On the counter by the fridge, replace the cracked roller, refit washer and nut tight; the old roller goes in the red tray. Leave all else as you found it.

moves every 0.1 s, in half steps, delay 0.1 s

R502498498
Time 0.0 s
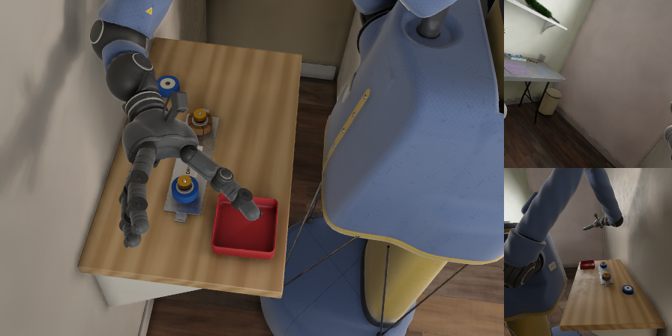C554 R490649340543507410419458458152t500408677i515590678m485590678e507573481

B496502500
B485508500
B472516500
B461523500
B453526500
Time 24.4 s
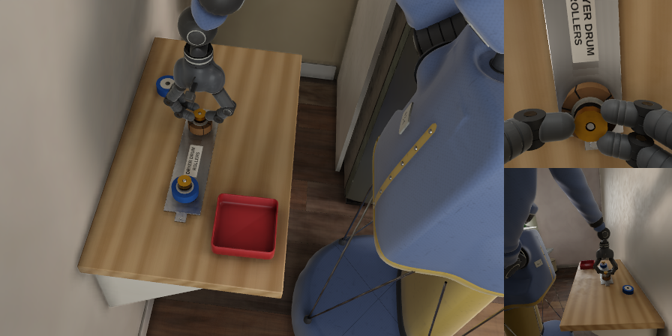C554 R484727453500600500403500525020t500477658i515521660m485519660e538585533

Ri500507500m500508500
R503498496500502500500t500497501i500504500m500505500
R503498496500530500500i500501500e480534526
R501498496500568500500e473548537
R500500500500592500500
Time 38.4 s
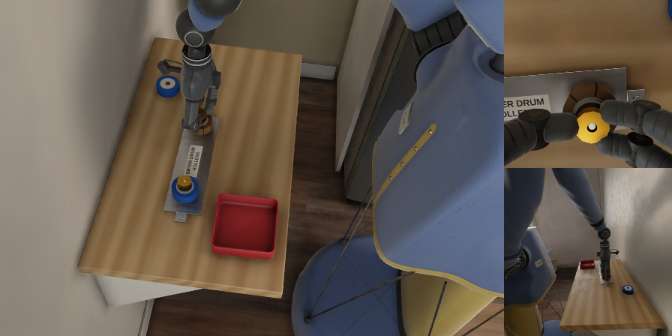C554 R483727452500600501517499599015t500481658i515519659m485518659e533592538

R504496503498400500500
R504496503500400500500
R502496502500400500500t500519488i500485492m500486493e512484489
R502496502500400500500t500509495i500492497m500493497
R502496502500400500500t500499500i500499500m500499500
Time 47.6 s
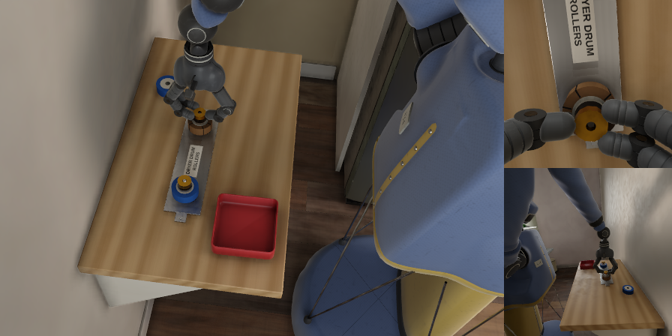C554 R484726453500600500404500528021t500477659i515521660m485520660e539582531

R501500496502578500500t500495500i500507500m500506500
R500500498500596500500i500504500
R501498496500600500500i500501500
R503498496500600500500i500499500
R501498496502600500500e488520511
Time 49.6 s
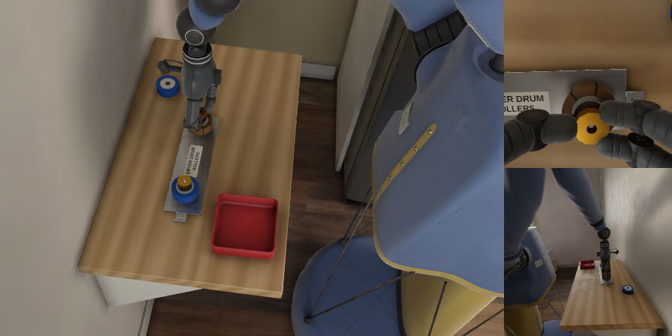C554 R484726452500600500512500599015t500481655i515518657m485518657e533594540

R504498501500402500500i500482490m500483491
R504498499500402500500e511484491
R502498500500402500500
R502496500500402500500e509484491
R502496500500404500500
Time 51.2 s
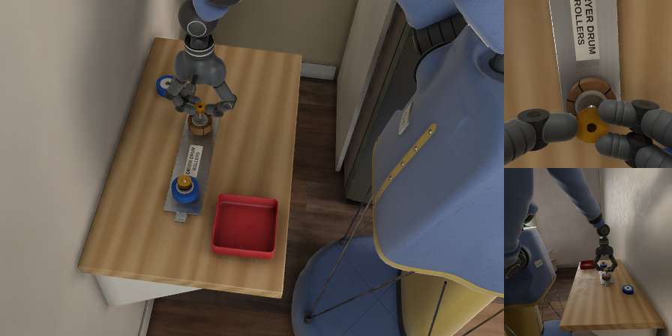C554 R485721453500600500404500528015t500481657i515518659m485518658e541584536

R582498521500534500500e537498543
R588512522500538500500e530508546
R584526521500536498500e518516543
R557554514500524498500e487528524
R527574506500512498500e459538507
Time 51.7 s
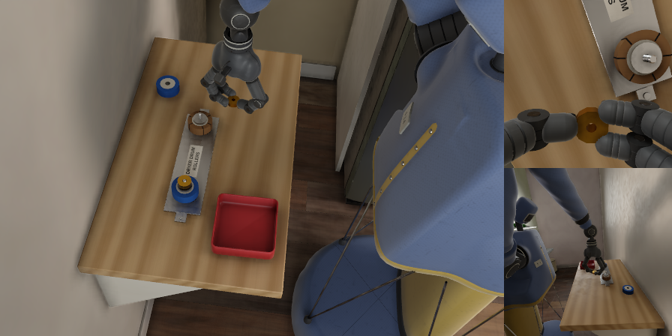C554 R505722459500600500416500554015t500480657i515518659m485518658e550584546

R508570499
R502552498
R504534499
R504522499t500514493i500487493m500488494
Rt500505498i500495498m500496498
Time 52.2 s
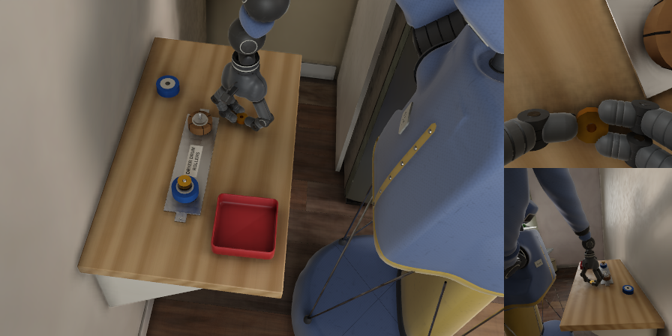C554 R509738460501600500419501559015t500480657i515518659m485518658e540592546

Rt500499500i500501500m500501500
Rt500498499i500502500m500502500
Rt500497499i500503500m500503500
R500500498t500497499i500504500m500504500
Rt500494501i500506501m500507501
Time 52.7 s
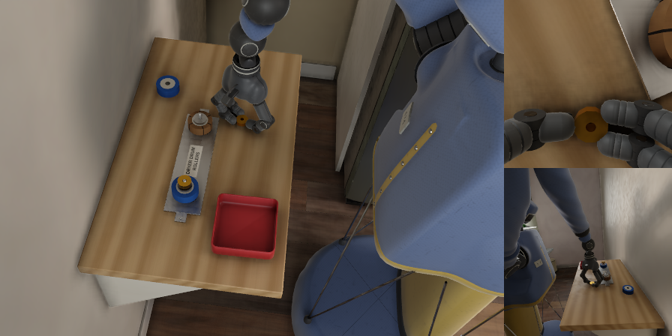C554 R509739460500600500419500559020t500477657i515520659m485520659e539592546

Ri500506501
Rt500497501i500504501
hold
hold
hold
R502486498
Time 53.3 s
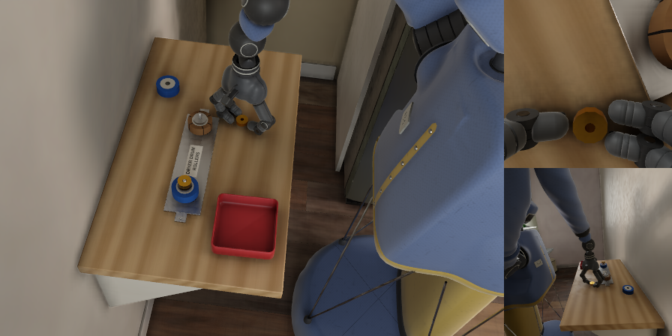C554 R509739460500600500419500559032t500472658i515527660m485526659e539593546

R502470498
R503448496e537474507
R499430496500502500500e548466506
R479418491502506500500e542466502
R453422486502512500500e523474491
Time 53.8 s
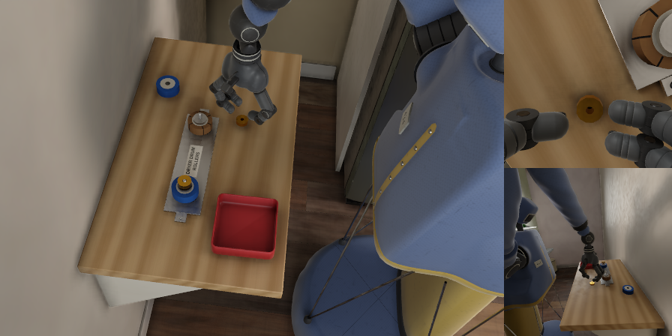C554 R508727459500600500420500560032t500472658i515527660m485526659e546587547

R425450476500520500500e492488473
R409482472500526500500e461504462
R409510472500526500500e445516460
R422522477500522500500
R455534486
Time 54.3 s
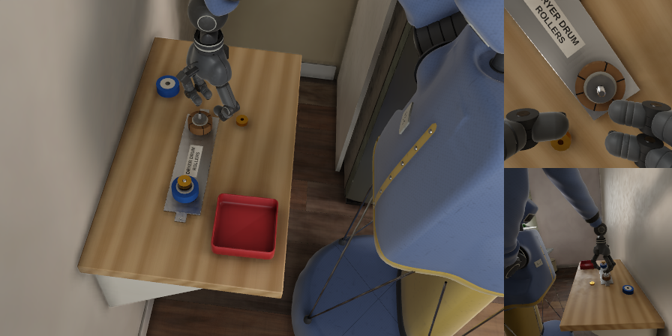C554 R487721454501600500433501574032t500472658i515527660m485526659e542585539

R487540494502504502500
R502534498
R504524499
R502512498500500502500
hold
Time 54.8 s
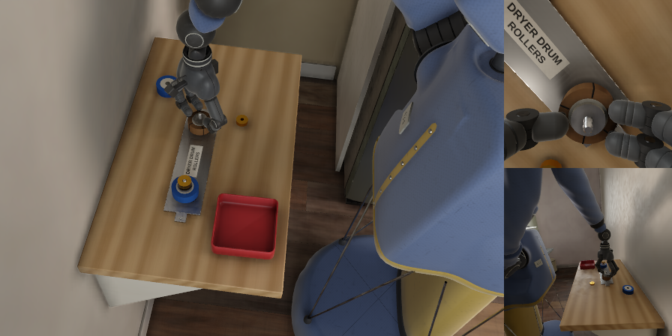C554 R484729453501600500435500576032t500472658i515527660m485526659e534590536

hold
Rt500506500i500496500m500497500
Rt500507500i500495500m500496500
hold
Rt500498500i500495500m500496500
Ri500495500m500496501
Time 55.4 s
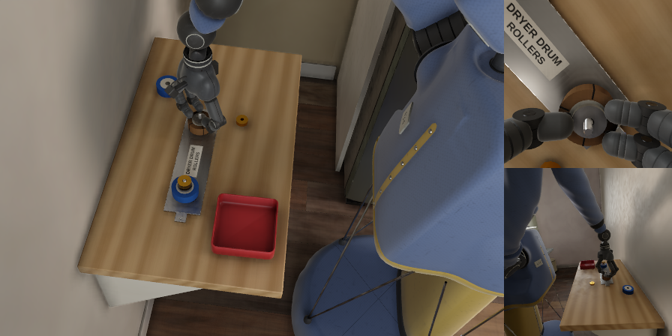C554 R484729453500600500435500576024t500477659i515523660m485523659e534590536

Ri500495500m500496501
Ri500495500m500496500
Ri500501500m500495500
R503498496m500495500
Rm500499500
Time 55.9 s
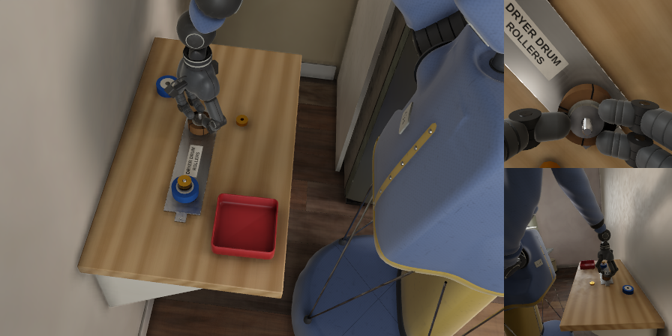C554 R483729453500600500435500576022t500474658i515518660m485518660e534590536

Rt500503500i500497500m500499499
Rt500505499i500495499m500498498
Rt500506498i500495498m500497498
Ri500494498m500496498
Ri500494497
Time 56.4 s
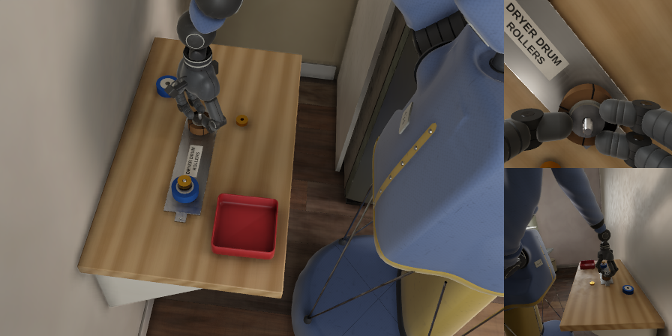C554 R483729453500600500435500576020t500475658i515519661m485517660e534590536

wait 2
R502492498
R502484498
R503480496
R501478496
R501478496
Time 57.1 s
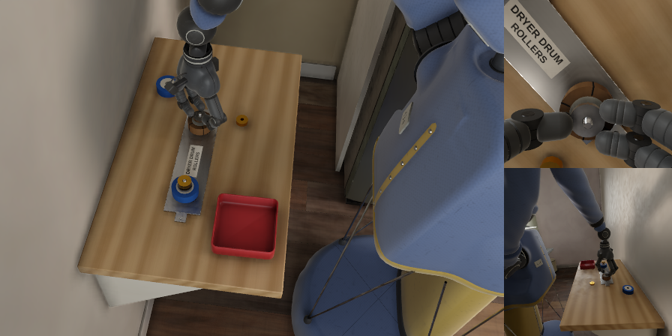C554 R484727453500600500435500576020t500476658i515519661m485518660e535589537

R503478496
R503480496
R500482498e510492499
R500488498
hold
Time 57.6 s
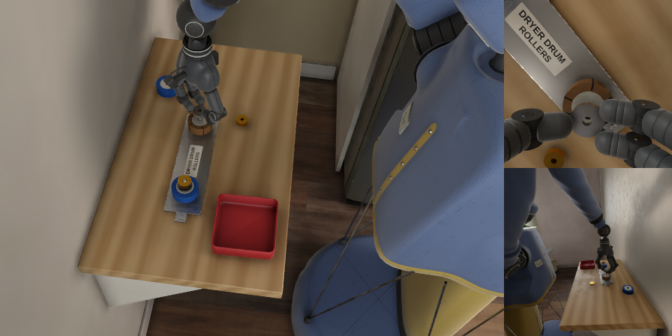C554 R483722453500600500435500576020t500475659i515519661m485517660e538587537

hold
hold
R509490493500502500500
R522484485500506500500
R544486470500514500500
R567494454500522500500
